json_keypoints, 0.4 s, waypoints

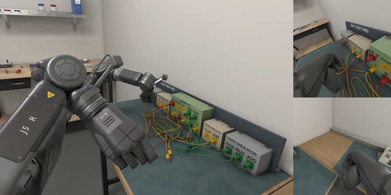R 442 -312 272, 40 27 -88, 56 -83 0, 13, tips 17 27 106, 17 67 107, 6 43 74, -10 41 66, -22 39 59. L 577 348 107, 35 9 -93, 22 -98 -1, 14, tips 17 -27 106, 17 -67 108, 6 -43 74, -10 -40 66, -22 -39 59. Base. Camera 407 -646 531, 12 93 -35, 99 -12 2
{"right": {"points": [394.7, -344.5, 377.6, 433.1, -298.7, 272.3, 451.5, -325.8, 272.3], "thumb": [17.2, 27.1, 106.3], "index": [17.3, 66.7, 107.2], "middle": [5.8, 43.0, 74.0], "ring": [-10.2, 40.5, 65.7], "little": [-21.6, 38.9, 59.4]}, "left": {"points": [534.5, 337.1, 218.6, 580.4, 331.2, 106.6, 573.2, 363.9, 106.9], "thumb": [16.8, -26.8, 106.4], "index": [17.3, -67.3, 107.8], "middle": [5.8, -43.3, 73.8], "ring": [-9.8, -40.1, 65.8], "little": [-21.5, -39.0, 59.2]}, "base": [0.0, 0.0, 0.000]}

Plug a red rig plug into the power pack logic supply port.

{"right": {"points": [395.2, -345.4, 376.8, 433.6, -299.6, 271.5, 451.8, -326.5, 271.5], "thumb": [17.2, 27.0, 106.4], "index": [16.9, 66.5, 107.1], "middle": [5.7, 43.1, 74.2], "ring": [-10.3, 40.6, 65.6], "little": [-21.3, 38.8, 59.5]}, "left": {"points": [588.8, 208.5, 191.8, 633.1, 192.2, 80.2, 632.8, 226.2, 80.2], "thumb": [16.4, -26.6, 106.7], "index": [16.8, -66.7, 107.8], "middle": [6.2, -43.8, 73.6], "ring": [-9.8, -40.0, 65.8], "little": [-21.4, -39.4, 59.1]}, "base": [0.1, 0.0, -0.001]}
